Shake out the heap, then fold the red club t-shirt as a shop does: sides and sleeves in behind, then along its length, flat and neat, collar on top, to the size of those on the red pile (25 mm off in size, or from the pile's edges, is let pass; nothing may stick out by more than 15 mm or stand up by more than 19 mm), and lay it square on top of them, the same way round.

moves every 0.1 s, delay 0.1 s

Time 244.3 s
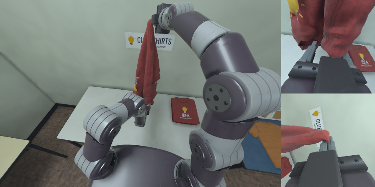C549 R519540405480531593502405532006e545535284 L511680386519531593598500480070e492595319

hold
L500499500
hold
hold
L500499499
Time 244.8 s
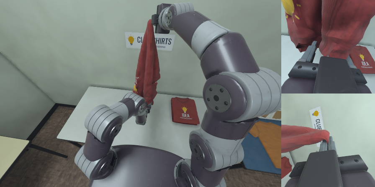C549 R519540405480531593502405532006e545535284 L512680388519531593598500480070e492595320

L500499499500500500477
hold
hold
hold
hold
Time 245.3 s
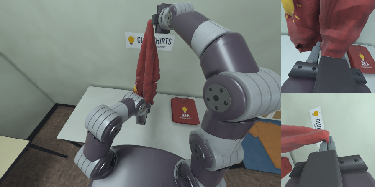C549 R519540405480531593502405532006e545535284 L512680388519531593598500480047e492595319

hold
hold
hold
hold
hold
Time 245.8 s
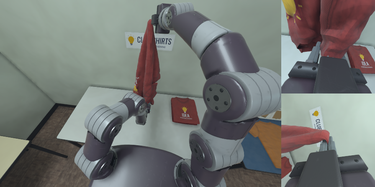C549 R519540405480531593502405532006e545535284 L512680388519531593598500480047e492595320

hold
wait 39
L500499499500500500490
L500499499500500500490
L500499499500500500490
L500499499500500500490
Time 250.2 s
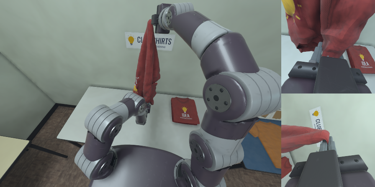C549 R519540405480531593502405532006e545535284 L512680388519531593598500480036e492595320

L499499499501500500490
L499499499501500500495
L500499499500500500500
hold
hold
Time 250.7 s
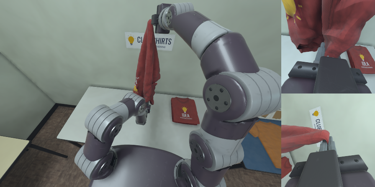C549 R519540405480531593502405532006e545535284 L512680388519531593598500480022e492595320

L499499498500500500490
L499499498500500500490
L500499499500500500494
L500499499500500500494
hold
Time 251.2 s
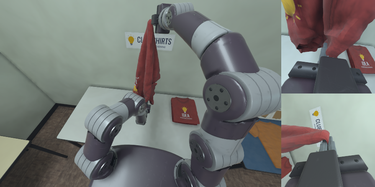C549 R519540405480531593502405532006e545535284 L512680388519531593598501480008e492595320

hold
hold
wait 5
R501500496500500500500 L490499499500501503500
R503501494499500499500 L480499499499502506500
R504503492498501499500 L473498499499503509500
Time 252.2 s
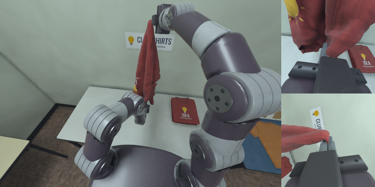C549 R519540404480532593502406533006e545535283 L507680388519532593597505478008e489594321

R505505490497502499500 L467496499499503511500
R507508489496502498500 L461494499498503514500
R510509487495502498500 L457492499498504516500
R512511486495502499500 L455491500498504516500
R512513486495502499500 L455490500498503515500
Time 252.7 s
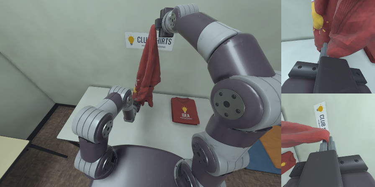C549 R524545398484540590500408540006e547533278 L486677388516540590591529471008e474586324

R513514486495502498500 L457487500498502515500
R515515486496502498500 L457484500498500515500
R516517486496502499500 L458481500497498514500
R517518485495502499500 L459478500497497514500
R517519484495502498500 L461476499496497513500
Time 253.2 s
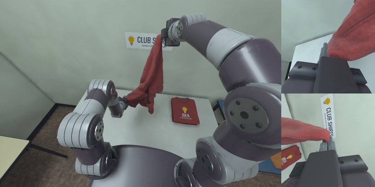C549 R532555391489547587500412548006e549531272 L463668388504548588580551468008e460573320

R517520484495502498500 L462474499496497513500
R517521485495502499500 L464472499496498513500
R517521485496502499500 L466470499495499513500
R517522485496502499500 L468468498494499512500
R517522484495502499500 L470466498494500511500
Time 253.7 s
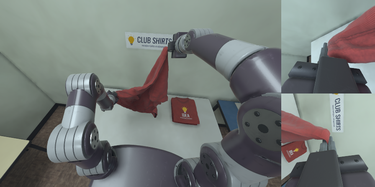C549 R541567384493555583499416555006e551530266 L443653387490556583566565464008e453558310

R517522484495502499500 L472463498494501511500
R516523485495502499500 L474461497494501511500
R514523485495502499500 L478460497494502511500
R512524484495502499500e501500497 L481459497493504511500e501477478
R510525484496502499500 L483457497493505510500e502477479
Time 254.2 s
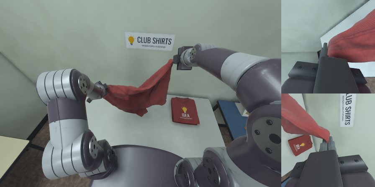C549 R549580376497562578500422562006e551530263 L429633386482562576550573452008e451545297

R509525484496501499500e500498498 L485457497493505509500e502477482
R507524484495501499500e500502497 L487458497494505509500e502478485
R506523485495502499500e500504498 L489461497494505509500e502479488
R505520487496502499500e500502499 L491464497494505508500e502484488
R504520488496501500500 L493465497494506507500
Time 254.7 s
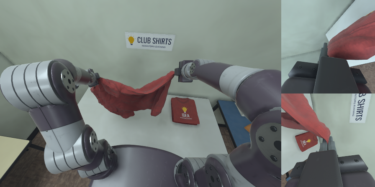C549 R553594369500568573500427568006e552531261 L422612384478568570532573439008e452534288

R503517489497501500500 L496469497496506505500
R503513490497501499500 L498474498497505504500
R502509493 L498483498498502503500
L499492499
L501498499500500500500
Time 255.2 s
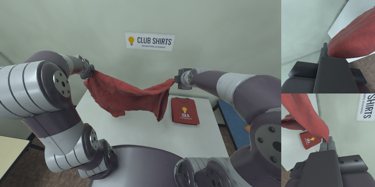C549 R553601365501571571501429571006e552531261 L420601383478571567523571433008e453532284

hold
R500499499
hold
hold
hold
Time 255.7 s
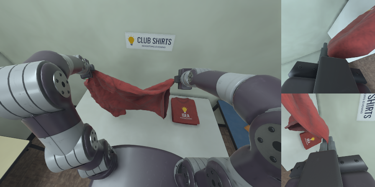C549 R553601365501571571501429571006e552531261 L421601383478571567523571433008e454532284

hold
R501500500
hold
hold
hold
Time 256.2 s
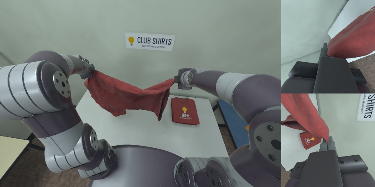C549 R554601366501571571501429571006e552531261 L421601383478571567523571433008e454532284

hold
hold
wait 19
R501499498 L499499499
R503499498 L497499500
R505499498 L496498500
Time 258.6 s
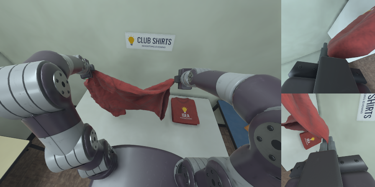C549 R554601365501571571501429571006e552531261 L420601383478571567523571433008e453532285

R505499498 L495498499
R506499498 L495499499
R506499498 L495499500
R505499498 L495499500
R505499498 L495499500
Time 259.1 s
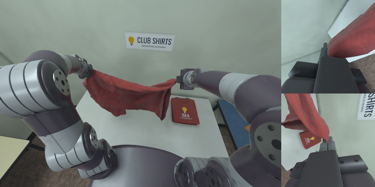C549 R556601365501571571501429571006e552531261 L417601384478571567523571433008e452533286

R506499498 L494499499
R506499498 L495498499
R506499498 L495498499
R506499497 L495498500
R506499497 L495499500
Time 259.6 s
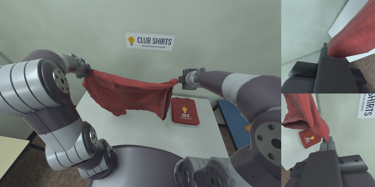C549 R559601365501571571501429571006e552531261 L414601384478571567523571433008e451533287

R506499498 L495499499
R505499498 L495499499
R505499498 L495499499
R505499498 L495499499
hold
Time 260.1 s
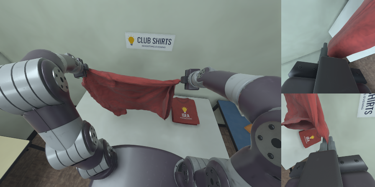C549 R562601364501571571501429571006e552531261 L411601385478571567523571433008e450533288

hold
hold
hold
L500498499
hold
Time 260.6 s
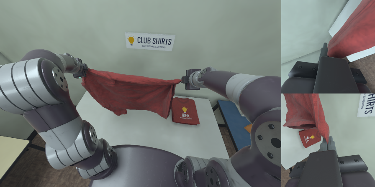C549 R562601364501571571501429571006e552531261 L411601385478571567523571433008e450533288

hold
hold
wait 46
R500445500500500501500 L501444500500501500500
R500393499 L501392500
R503413494 L500413495
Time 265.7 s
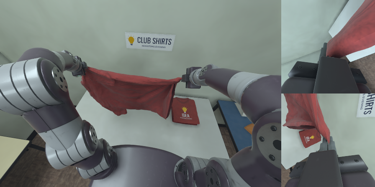C549 R562585365500571571501429571006e551530255 L411585385478571567522571433008e452532283

R502468495 L501467495
R501540501 L500540501
R499599504 L500599503
R500589502 L500590501
R502537498 L500536499500499501500
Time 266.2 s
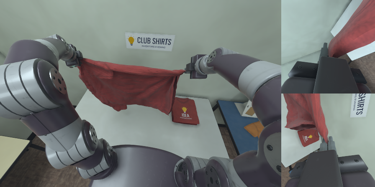C549 R562596365500571570501430571006e552531261 L411596385479571567523570432008e450533288

R501466496 L501465497
R501403495 L501402495
R503406492 L500405492
R503453494 L500453494
R501526502 L500526502
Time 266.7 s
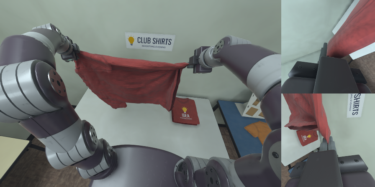C549 R562570364501571571501429571006e551530256 L411570385477570567523571433008e452531284

R499592507 L500592507500501500500
R500597504 L500597503500500500500
R502549499 L499549498
R502512495
L501498493
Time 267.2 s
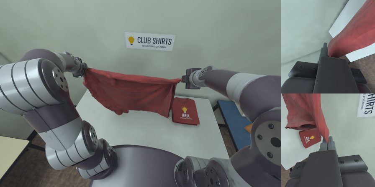C549 R562601364500571570501430571006e552531259 L411601385478571567523571433008e450534286

hold
hold
hold
hold
hold
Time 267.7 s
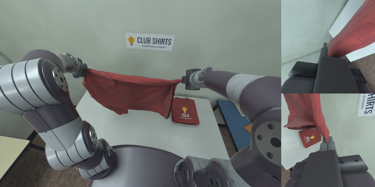C549 R562601364500571571501429571006e552531261 L411601385478571567523571433008e450534288

R500500500 L501500501
R500500500 L501499500
hold
hold
R501499498
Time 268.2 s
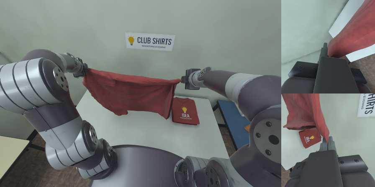C549 R562601365500571571501429571006e552531262 L411601385478571567523571433008e450534288

hold
B497501500
B489505500
B479509500
R497497494501500499500 L497498494 B469513500
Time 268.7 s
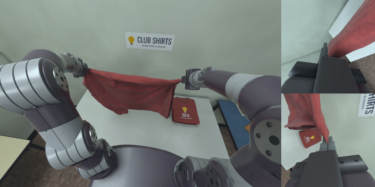C549 R562602364500571570501430571006e550531257 L410601385477571567522570433008e448534284

B460517500
B452521501
B447523501
B443524500
B441526500
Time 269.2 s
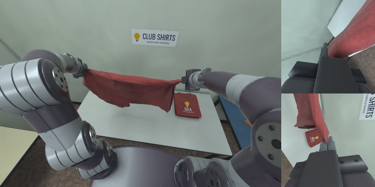C549 R562601364501570571501429570006e550531258 L411601385478571567523571433008e448534285

B442525500
B442525500
B445523501
B452521501
B459518500
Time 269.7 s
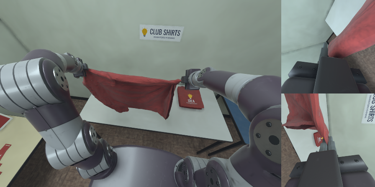C549 R562601365501570571501429570006e551531260 L411601386478571567523571433008e449534287

B468514500
B477510500
B487505500
hold
hold
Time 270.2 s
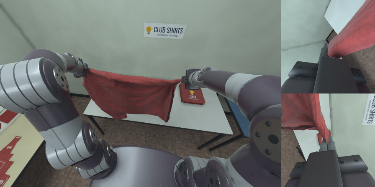C549 R563601366501570571501429570006e554531263 L411601386478571567523571433008e451534290

hold
hold
hold
hold
hold
